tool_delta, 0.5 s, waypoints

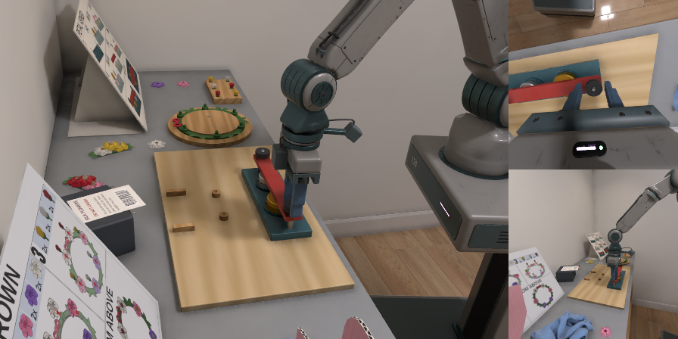R 104 503 758, 0 100 0, 17 0 -99, 42. Camera 586, 3 50 86, 100 -7 0

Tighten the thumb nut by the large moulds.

R500500500500500369500
